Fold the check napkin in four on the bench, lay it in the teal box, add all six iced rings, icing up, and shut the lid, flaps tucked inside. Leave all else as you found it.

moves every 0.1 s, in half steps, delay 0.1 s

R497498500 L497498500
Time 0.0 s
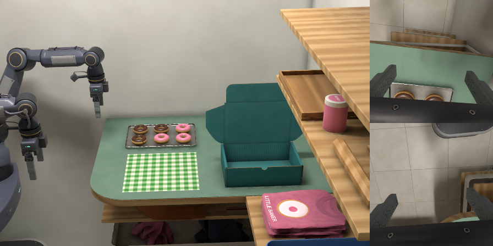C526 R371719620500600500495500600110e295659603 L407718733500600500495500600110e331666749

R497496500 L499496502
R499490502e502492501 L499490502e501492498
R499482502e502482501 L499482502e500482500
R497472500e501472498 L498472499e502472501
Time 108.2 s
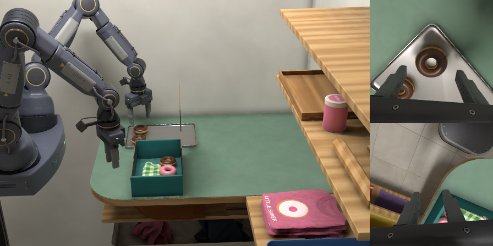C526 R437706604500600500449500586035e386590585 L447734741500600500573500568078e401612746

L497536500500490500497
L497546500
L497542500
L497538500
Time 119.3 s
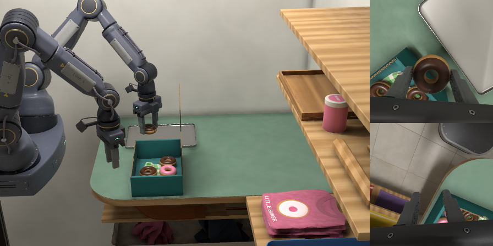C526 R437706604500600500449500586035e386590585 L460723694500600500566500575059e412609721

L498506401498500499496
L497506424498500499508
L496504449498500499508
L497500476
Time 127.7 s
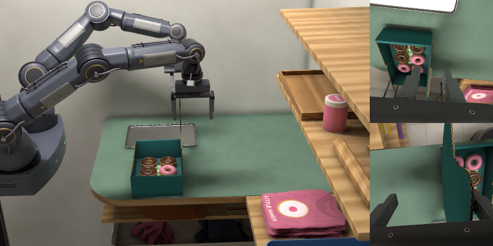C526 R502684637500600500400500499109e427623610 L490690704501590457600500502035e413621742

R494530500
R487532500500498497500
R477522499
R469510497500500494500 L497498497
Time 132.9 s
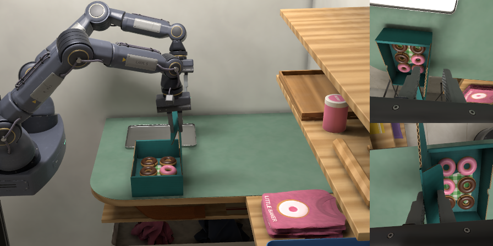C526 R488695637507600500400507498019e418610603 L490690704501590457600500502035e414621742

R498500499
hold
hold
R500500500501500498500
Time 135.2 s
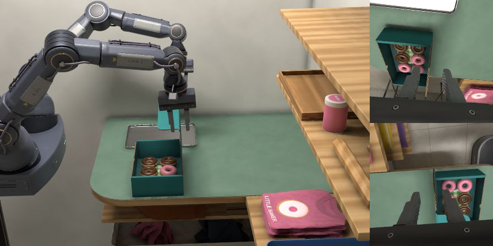C526 R491680608506599509400506499035e412606587 L490690704501590457600500502035e414621742

R498534487537498505500
R496536489536498504500
R498532490533498504500
R497524495523500504500
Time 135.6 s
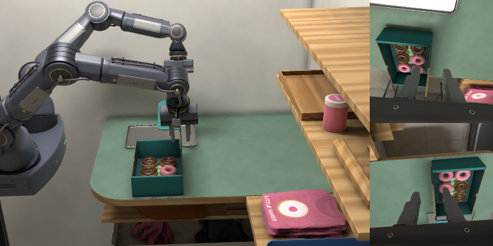C526 R491687605502594535400503498035e414612577 L490690704501590457600500502035e414621742

R497512497512500502500
R497504500506500500500
hold
hold
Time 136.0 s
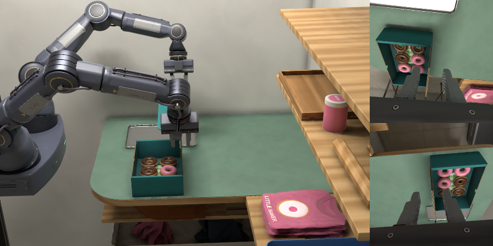C526 R491690604501590543400502498035e415616572 L490690704501590457600500502035e413621742

R497498500
hold
R497498503
hold
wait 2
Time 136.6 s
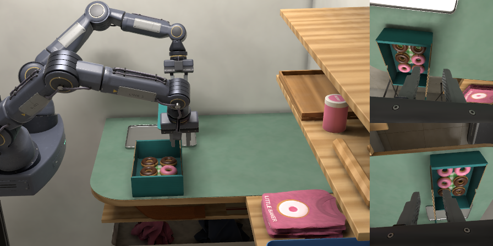C526 R491690605501591542400502498035e415615572 L490690704501590457600500502035e414621742

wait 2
R497496500e502508504 Le503508497
Re502512504
Re500516506 L497496500e501516496
Re500518503 Le501516496
Re499522504 Le501522496
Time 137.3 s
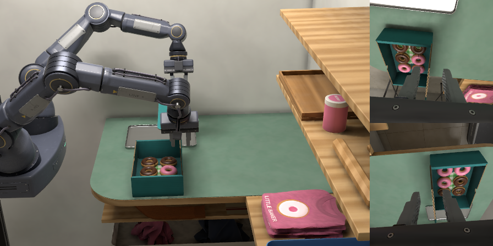C526 R491690605501591542400502498035e415617573 L490690704501590457600500502035e413623741

Re499526504 Le500524494
Re499530504 Le501528493
Re498532506 Le499530492
Re499534507 Le499532492
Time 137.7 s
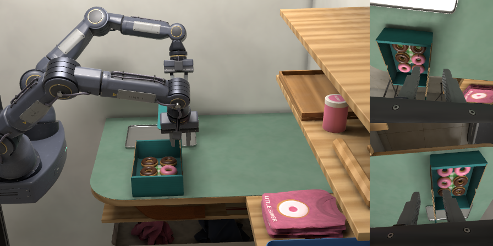C526 R491690605501591542400502498035e414621573 L490690704501590457600500502035e412627740

Re499538507 Le501536490
Re499540507 Le502538491
Re501542508 Le503540490
Re502542507 Le503540490
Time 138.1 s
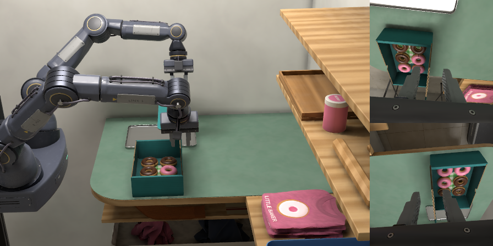C526 R491690605501591542400502498035e413628574 L490690704501590457600500502035e412634739

Re504542508 Le505538488
Re504542508 Le505540488
Re505544510 Le506542487
Re507546511 Le507542485
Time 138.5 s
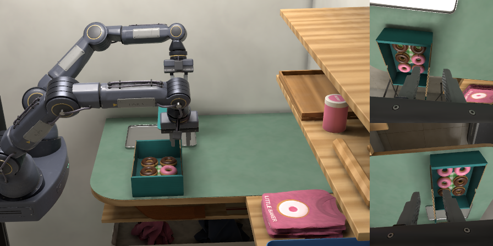C526 R491690605501591542400502498035e412636576 L490690704501590457600500502035e412642737

Re508548509 Le510544485
Re509550511 Le510546485
Re511548512 Le511546483
Re511542512 Le511540483
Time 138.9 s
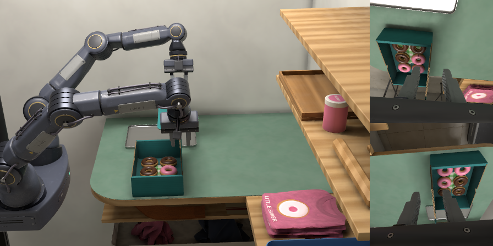C526 R491690605501591542400502498035e413646577 L490690704501590457600500502035e412650734

Re511536509 Le512534486
R498500499e511534509 Le512530486
Re511528509 Le510526488
Re509524508 L498502499e509524489
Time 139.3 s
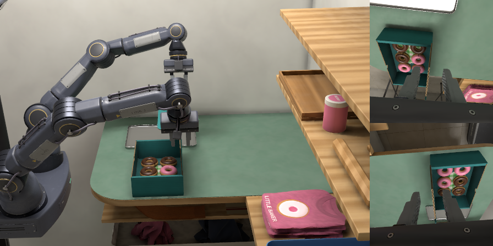C526 R491690605501591542400502498035e414653579 L490689704501590457600500502035e414657731

Le509518492
hold
hold
hold
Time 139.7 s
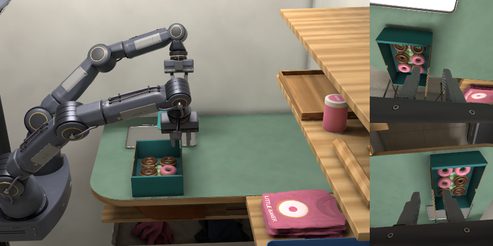C526 R491690605501591542400502498035e415656580 L491690704501590457600500502035e415660730

R497504500 L496502499
R496516505500500497500 L491514495501500496500
R494530510 L486528488502500491500
R494536516500500497500 L487536484501500493500
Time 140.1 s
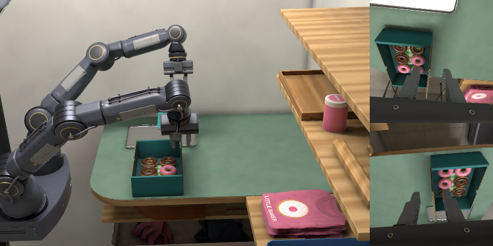C526 R491692606502591542400503498035e414655580 L490692703503591458600498502035e413659731

R497536516 L496536483
R500534513 L500534484
R499524510 L499526489
R498512506 L498514493
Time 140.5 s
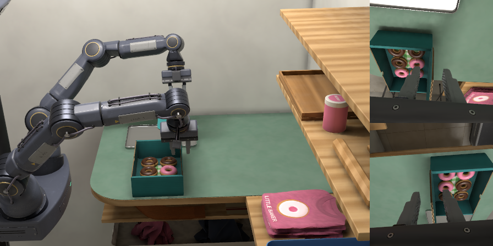C526 R491700609502591542400503498035e412653578 L489699700504591458600496502035e409656735

hold
hold
R497498500498500499465 L497498500500500500465
hold
hold
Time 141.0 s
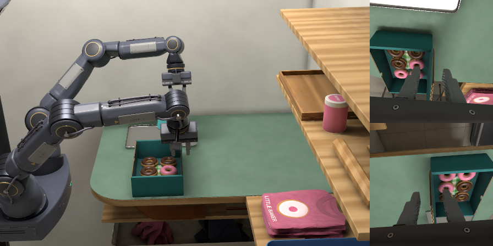C526 R491701609503591542400504498034e411653578 L489701699504591458600496502033e409656735

hold
hold
hold
hold
